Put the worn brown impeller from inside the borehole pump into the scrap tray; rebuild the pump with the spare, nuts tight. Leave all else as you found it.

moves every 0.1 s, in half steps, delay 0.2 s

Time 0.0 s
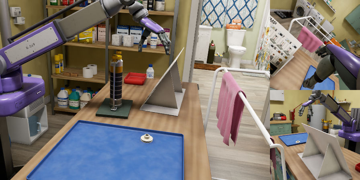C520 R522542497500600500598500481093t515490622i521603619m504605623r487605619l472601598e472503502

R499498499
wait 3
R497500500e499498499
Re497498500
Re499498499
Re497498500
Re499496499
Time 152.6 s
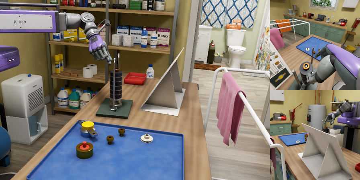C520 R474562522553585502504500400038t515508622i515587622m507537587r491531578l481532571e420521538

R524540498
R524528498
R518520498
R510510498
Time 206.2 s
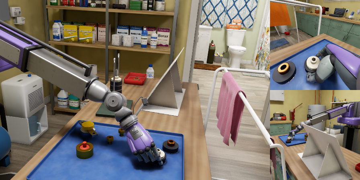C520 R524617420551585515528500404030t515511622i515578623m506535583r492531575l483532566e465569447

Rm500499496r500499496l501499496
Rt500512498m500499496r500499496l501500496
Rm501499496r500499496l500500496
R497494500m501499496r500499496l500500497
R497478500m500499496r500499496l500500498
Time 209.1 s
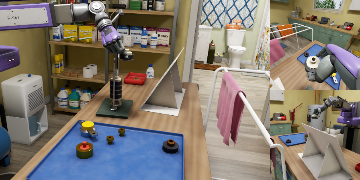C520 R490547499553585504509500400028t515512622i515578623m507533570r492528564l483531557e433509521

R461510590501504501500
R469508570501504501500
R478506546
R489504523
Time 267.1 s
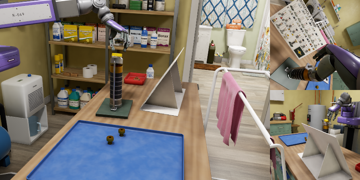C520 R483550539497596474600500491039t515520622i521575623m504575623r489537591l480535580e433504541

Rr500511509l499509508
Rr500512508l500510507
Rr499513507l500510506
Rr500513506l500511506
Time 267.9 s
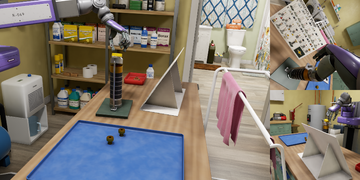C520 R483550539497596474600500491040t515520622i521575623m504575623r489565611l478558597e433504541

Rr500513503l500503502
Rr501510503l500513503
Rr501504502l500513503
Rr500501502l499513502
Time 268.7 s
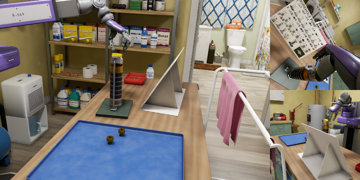C520 R483550539497596474600500491040t515520622i521575623m504575623r489578618l476575603e433504541

Rr500505502l499504500
Rr500505501l500504500
Rr500506501l500504500
R498500496r499509501l500506500
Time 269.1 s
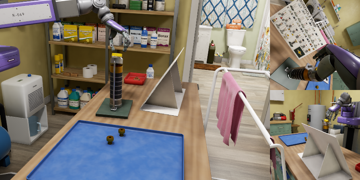C520 R483550539497596474600500491040t515520622i521575623m504575623r489584620l475583603e433504541

R498510493r499508501l499506500
R498522490r499508500l499506499
R497528489r500509499l499507498
R497530486r500509499l499507497
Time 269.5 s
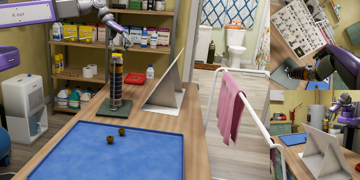C520 R483551539497596474600500491040t515520622i521575623m504575623r488592621l474589603e433505541

R498528487r500508499l499506498
R498522490r500505499l499505498
R497518492l499504499
R497518492
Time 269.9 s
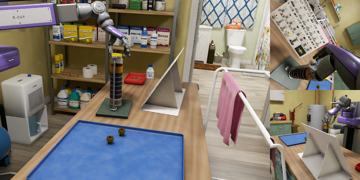C520 R483558537497596474600500491040t515520622i521575623m504575623r488604620l473598600e433511539

R498516493
R498514493
R498508496
hold
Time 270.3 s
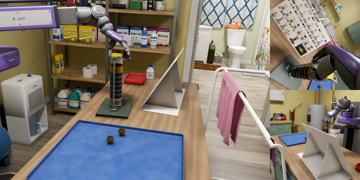C520 R483561535497596474600500490040t515520622i521575623m504575623r488606620l472601599e433514538

hold
Rt500498500i500494500m500494500
Rt502512500i501487500m500486501
Rt503524498i501480497m500482497
Ri500479495m501481495
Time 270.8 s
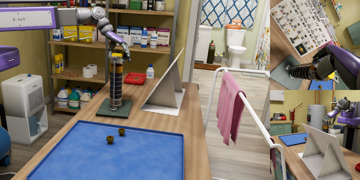C520 R483562535497596474600500490037t515520622i521572623m504572623r488606620l472601599e433514538

Ri499479493m501486494
R496498499t502515495i498475490m501482492
Rt503522490i497476489m501481490
Rt503525488i498476489
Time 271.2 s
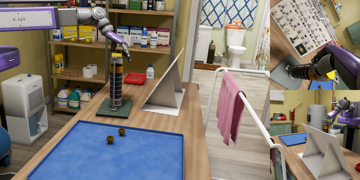C520 R483563535497596474600500490008t517535623i522559622m505556621r488606620l472601599e433515538

Rt503529486
Rt504534483
Rt504537480m502486492
hold
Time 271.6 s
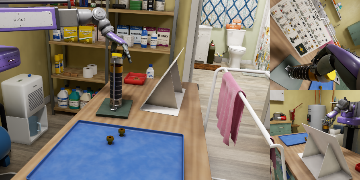C520 R484563535497596474600500491003t517536622i520556621m503552620r488606620l472601599e433515538

R492490500499500499500
hold
hold
R496488499503500500500
R500486497504500498500
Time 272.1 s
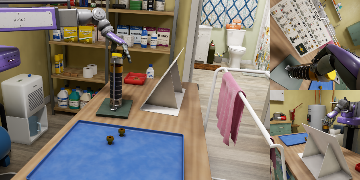C520 R483563535497596473600500491002t516538622i520557621m503553621r488606620l472601599e433515538

hold
hold
R499484499503502500500
R499480499506502500500
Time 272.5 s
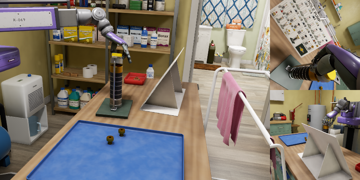C520 R483563535498597475600500491003t517537622i520557621m503553621r488606620l472601599e433515537

hold
hold
R499478499504500498500
R499476499
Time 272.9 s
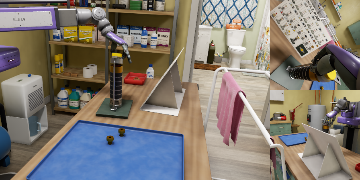C520 R484563535498597477600500491003t517537622i520557621m503552621r488606620l472601599e433515536

R499476499504500498500
hold
hold
R497474500503502500500
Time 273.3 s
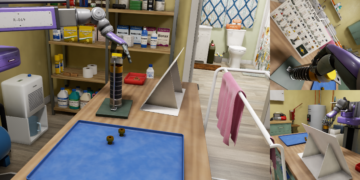C520 R484563535499598479600500491004t517536623i520557621m503552621r488606620l472601599e432514535

R497470500506502500500
hold
hold
hold
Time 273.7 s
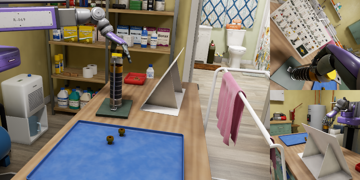C520 R484563535498598481600500491005t517536623i520557621m503553621r488606620l472601599e432514534

R499478501
R497482500
R497484500500502500500
R499486499500504500500
R497486497501508501500
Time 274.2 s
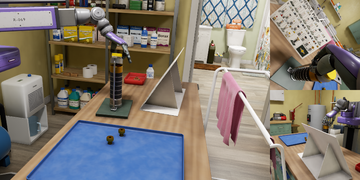C520 R484563535499598481600499491004t517536623i520557621m503553621r488606620l472601599e432514534

R497486497501512501500
R496486499500514500500
R496486499500514500500
hold
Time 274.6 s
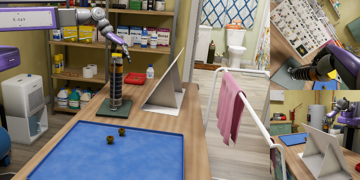C520 R484563535498598482599499485003t516536623i520556621m503552621r488606620l472601599e432515536

hold
hold
Rt505535482i500481492m502486492
Rt503520492i500497499m501495497
Rt500491502i501523503m499517504
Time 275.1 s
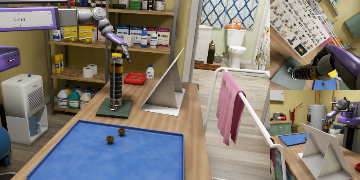C520 R484563535497598481598499481003t515536623i520556621m503553621r488606620l472601599e433515536

Rt500464502i503541500m499537505
Rt499455499i502539498m500542502
Ri501527495
Rm501520497
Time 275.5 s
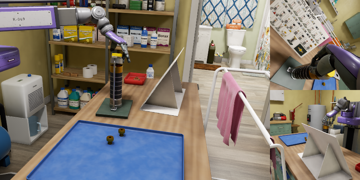C520 R483562534498598481598499481031t515526625i520576624m503569625r488606620l472601599e433513536

hold
hold
R495496485497496500500t500503499i500496501m500498499r500497500l500498501
R494494469494494500500t500507500i500493502m500493500r500493500l500495503
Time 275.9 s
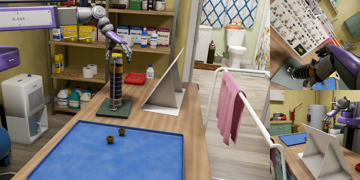C520 R483562535497598482598499480093t515490622i521603619m504604623r488606620l472601599e433513537

R493492458493490502500t500510500i500490503m500490500r500490500l500493504
R492492456493490502500t500511500i500493502m500490500r500490499l500493503
R492494459492490500500t500504500i500494502m500496500r500497499l500498501
R494494466492492500500t500504500i500498501m500496500r500497500l500498501
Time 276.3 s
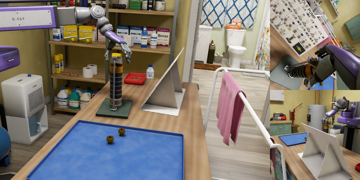C520 R482561529497597478599500485083t515498622i521595622m504596623r488597620l472595602e432513531

R497496477t500503500i500498500m500499500r499498500l500498501
R498496490t501517500i500493501m500495500
Rt500501500i500499500m500499500l500499500
Ri500501500
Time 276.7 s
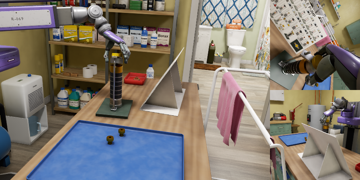C520 R482560523498596474599499490072t515504622i521591622m504592623r488592619l472592603e431513528

hold
Rt500501500i500495501m500496500r500496500l500499501
Rt500506500i500490501m500493500r500493500l501497502
Rt500510500i500488500m500490500r500490500l501496502
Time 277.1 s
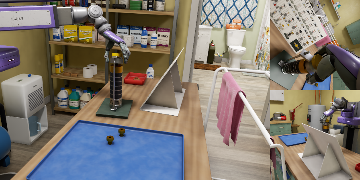C520 R482560523498596473599499490071t515505622i521590623m504591623r487592619l472592603e431513528

Rt500510500m500489500r500489500l500493502
Ri500506500m500489500r500489500l500492502
Rt500494500m500495500r500495500l500490502
Rt501511498i500491499m500496498r500496500l500492502
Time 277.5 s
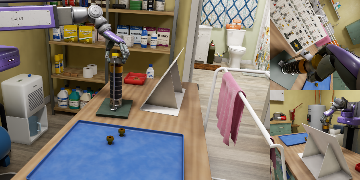C520 R482560523498596473599499490053t515512622i521580623m504580623r487580619l472585605e431513528

Rt502529493i499477498m501491497
Rt504542486i499470495m501486496
Ri499476496m501485496
Rt503542484i499472494m501481495r500498500l501498500
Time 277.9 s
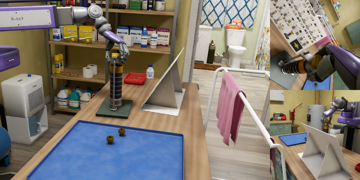C520 R482560523498596473599499490051t516514622i521579623m504579623r487575619l472577607e431513528

Rr500496500l501496500
Rt503541484
hold
hold
R499496499t503539485i499474495m500482496
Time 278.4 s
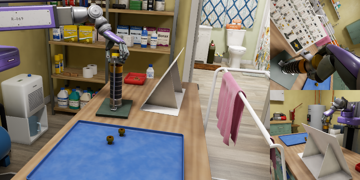C520 R482560523497596474599500489049t516515622i521579623m504579623r487571619l473572607e431513528

Rt502537487i499475496m500483496
R497494497501502499500t502535488i499476496
R496494499501504499500t502533489i499478496m501485496
R496494499500504500500t501531491i499479497
Rt501530491
Rt502529491i499480497
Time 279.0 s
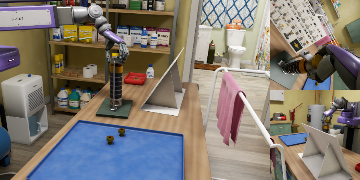C520 R482560523497597474599500488049t515515622i521579623m504579623r487571620l473572607e431513528

Rt502528492m501485497
Rt502529491
R496494499500502497500t502531490i499478497m500484496
R496494499500506497500
R494494497500506500500t502533489i498477496m500483496
Rt503534489i498476496r501495499
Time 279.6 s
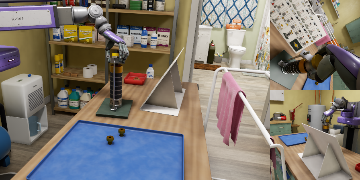C520 R482560523497596474599499486049t515515622i522580623m504580623r487571620l473572607e431513529

hold
hold
R493494499500506500500r500498499
R490494499500510500500
Rt504533489r500496499
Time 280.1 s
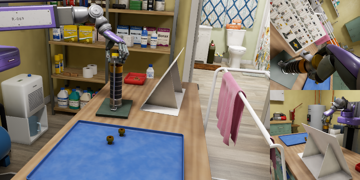C520 R482560523496596474599500485049t515515622i522580623m504580624r488570619l473572607e431513529

hold
R491494497500504500500
hold
Rt506532489
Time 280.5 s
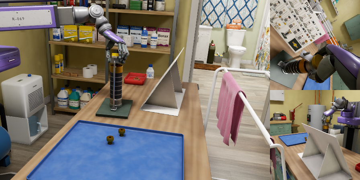C520 R481560523496596474598499482049t514516622i523580623m504580624r487571619l473572607e431513530

Rt508547478i497467492m501477493r501493498
R491494497500506500500t510556468i497460488m501473491r501491498
R491494497500508500500t510556467i498459488m501472491
hold
Ri494459487m499471490r501494499
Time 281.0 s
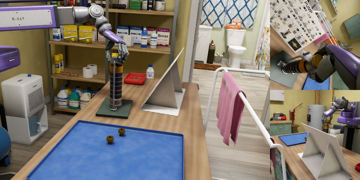C520 R481560523495596474598499479048t515517622i526579623m505581624r487569619l473572607e431513530

Rr502495499
hold
hold
R493494499500510500500
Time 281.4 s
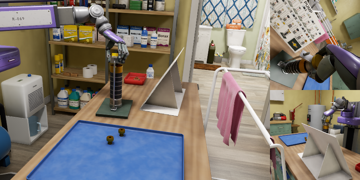C520 R481560523495596474598499480048t515517622i519581623m503580624r487570619l473572607e431513530

R493494499500514500500
hold
Rr501492498
hold
hold
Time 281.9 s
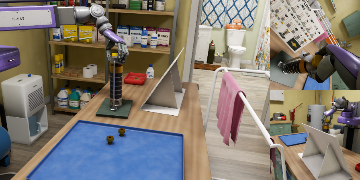C520 R481560523494596474597499476048t514517622i520581623m504581624r486571619l473572607e432512531

R493492496500510500500
R493492496500514500500
R493492496500514500500
Rt512556466m501472490l499499500
hold
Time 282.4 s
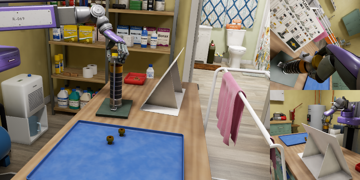C520 R481560523493597475596499472048t513517622i520580623m504581624r486571619l473573607e433512532

hold
R493494496500510500500
R494494497500514500500
R494494497500514500500
hold
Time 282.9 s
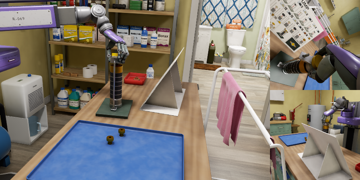C520 R482560524493597475595500470048t513517622i520580623m505581624r486571619l473574607e433512533

Rt513556466i500459488r502490498
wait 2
R493492496500512500500t514556466r502491498l499498501
R493492496500516500500
R493492496499516499500
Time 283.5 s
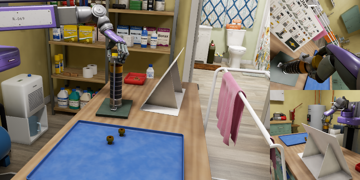C520 R482560524492597475595500468048t513517622i519580623m505581624r486571620l472574607e434512533

R491492495499512499500l499495500
hold
hold
hold
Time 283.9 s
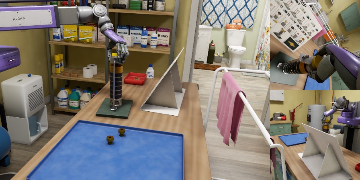C520 R482560524491597475594500465049t513516622i520579623m505581624r487572620l472574608e434512534

Rt513557465l500498500
hold
hold
hold
Rl499496500
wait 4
R491492497494506500500
R493490499490502499500
hold
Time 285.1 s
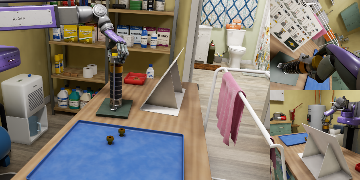C520 R482560524491596475594500465048t514516622i520579623m505581624r487572620l472574607e434512534

R493490499496506499500
hold
Rt513557465m499472490l500498501
hold
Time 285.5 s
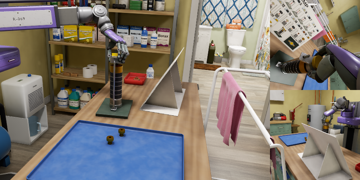C520 R482560524491596472595499467048t515517622i520580623m505581624r487572620l472574607e434513535

R494488497496506499500
R494486497493506499500m501473491l501495500
R494486497491508497500l501497500
Rt507557465m503475492r501492498
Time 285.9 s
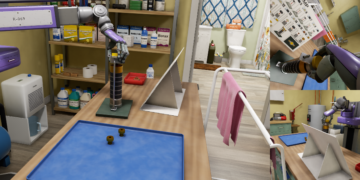C520 R482560524491595471595499468048t516516622i520579623m502580624r487572620l472574608e435513535

Rm505477493l500496500
hold
hold
R496486499493506499500
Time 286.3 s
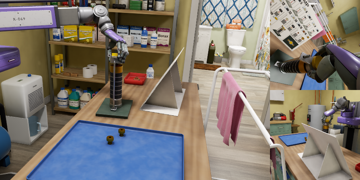C520 R482560524491594469594498467048t515516622i520580623m501579623r487572620l473573608e435513536

R496484499490504499500t508557466m504476492l500497500
hold
hold
R496486499501500499500
